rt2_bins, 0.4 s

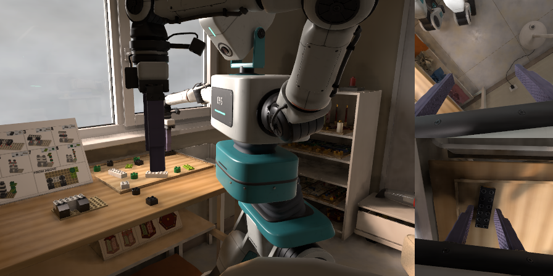R 214 -805 52, 0 0 -100, -36 93 0, 44. L 355 260 316, 0 0 -100, 0 100 0, 128. Base. Camera 393 811 467, -24 -95 -22, -97 25 0

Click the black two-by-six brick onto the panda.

0 128 129 110 128 128 126 168 128 128 128 128 128 128 0 128 128 128
